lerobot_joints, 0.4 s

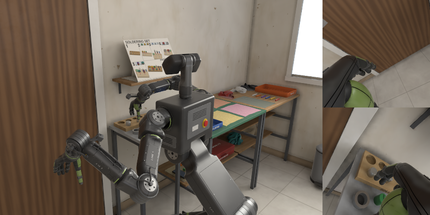R joints 99 25 -90 116 -119 101 -77, 460 -56 143, 4 -2 -100, 96 -27 5, 74, tips 15 3 125, 24 93 126, 6 92 125, -10 40 66, -21 39 60. L joints -48 41 94 114 89 -98 -25, 156 569 124, 0 0 -100, -100 0 0, 96, tips 15 12 123, 21 -106 124, 4 -106 125, -13 -107 122, -28 -104 102. Torso joints 326. Base. Camera -716 1004 711, 63 -71 -31, -75 -67 0
{"right_j1.pos": 99.5, "right_j2.pos": 24.5, "right_j3.pos": -90.3, "right_j4.pos": 115.7, "right_j5.pos": -119.0, "right_j6.pos": 100.6, "right_j7.pos": -76.8, "right_grip.pos": 78, "right_thumb_x.pos": 15.2, "right_thumb_y.pos": 3.1, "right_thumb_z.pos": 124.7, "right_index_x.pos": 23.5, "right_index_y.pos": 93.1, "right_index_z.pos": 125.6, "right_middle_x.pos": 5.8, "right_middle_y.pos": 91.9, "right_middle_z.pos": 125.4, "right_ring_x.pos": -9.9, "right_ring_y.pos": 40.5, "right_ring_z.pos": 65.8, "right_little_x.pos": -21.1, "right_little_y.pos": 39.1, "right_little_z.pos": 59.7, "left_j1.pos": -47.9, "left_j2.pos": 41.4, "left_j3.pos": 93.7, "left_j4.pos": 114.1, "left_j5.pos": 89.4, "left_j6.pos": -98.0, "left_j7.pos": -24.6, "left_grip.pos": 100, "left_thumb_x.pos": 15.0, "left_thumb_y.pos": 12.0, "left_thumb_z.pos": 123.1, "left_index_x.pos": 21.1, "left_index_y.pos": -105.6, "left_index_z.pos": 124.2, "left_middle_x.pos": 4.0, "left_middle_y.pos": -106.2, "left_middle_z.pos": 125.3, "left_ring_x.pos": -12.6, "left_ring_y.pos": -106.9, "left_ring_z.pos": 121.5, "left_little_x.pos": -28.1, "left_little_y.pos": -104.4, "left_little_z.pos": 102.2, "t1.pos": 325.7, "forward.pos": 0.0, "left.pos": 0.0, "turn_left.pos": 0.0}

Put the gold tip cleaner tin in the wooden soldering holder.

{"right_j1.pos": 106.7, "right_j2.pos": 30.0, "right_j3.pos": -102.2, "right_j4.pos": 124.0, "right_j5.pos": -115.7, "right_j6.pos": 101.0, "right_j7.pos": -60.4, "right_grip.pos": 81, "right_thumb_x.pos": 15.2, "right_thumb_y.pos": 0.5, "right_thumb_z.pos": 124.8, "right_index_x.pos": 23.6, "right_index_y.pos": 93.2, "right_index_z.pos": 125.6, "right_middle_x.pos": 5.8, "right_middle_y.pos": 93.0, "right_middle_z.pos": 125.4, "right_ring_x.pos": -9.9, "right_ring_y.pos": 40.6, "right_ring_z.pos": 65.8, "right_little_x.pos": -20.8, "right_little_y.pos": 38.7, "right_little_z.pos": 60.2, "left_j1.pos": -47.9, "left_j2.pos": 41.4, "left_j3.pos": 93.7, "left_j4.pos": 114.1, "left_j5.pos": 89.4, "left_j6.pos": -98.0, "left_j7.pos": -24.7, "left_grip.pos": 100, "left_thumb_x.pos": 15.0, "left_thumb_y.pos": 11.9, "left_thumb_z.pos": 123.1, "left_index_x.pos": 21.1, "left_index_y.pos": -105.6, "left_index_z.pos": 124.2, "left_middle_x.pos": 4.0, "left_middle_y.pos": -106.2, "left_middle_z.pos": 125.3, "left_ring_x.pos": -12.6, "left_ring_y.pos": -106.9, "left_ring_z.pos": 121.5, "left_little_x.pos": -28.1, "left_little_y.pos": -104.4, "left_little_z.pos": 102.2, "t1.pos": 326.1, "forward.pos": 0.0, "left.pos": 0.0, "turn_left.pos": 0.0}
